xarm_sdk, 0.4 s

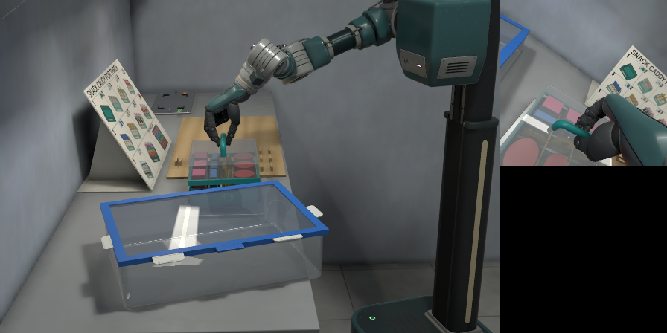R 649 101 153, 2 1 -100, 95 -33 2, 5, tips 15 35 124, 24 54 126, 7 56 126, -10 43 56, -22 42 51. Base. Camera 1013 1654 644, -25 -91 -33, -96 27 -2
arm.set_servo_cartesian([649.4, 100.6, 153.1, 179.0, -0.8, 71.0])
arm.set_gripper_position(40)
arm.move_thumb(14.7, 35.2, 124.2)
arm.move_index(24.4, 53.8, 125.7)
arm.move_middle(6.9, 55.7, 125.7)
arm.move_ring(-10.0, 43.2, 55.5)
arm.move_little(-22.0, 42.1, 50.6)
base.move(0.0, 0.0, 0.0)

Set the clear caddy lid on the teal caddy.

arm.set_servo_cartesian([650.4, 99.3, 141.5, 178.7, -0.4, 71.0])
arm.set_gripper_position(0)
arm.move_thumb(17.7, 50.9, 119.1)
arm.move_index(22.2, 45.6, 122.7)
arm.move_middle(6.2, 49.4, 122.9)
arm.move_ring(-10.2, 43.5, 55.4)
arm.move_little(-21.4, 41.7, 50.9)
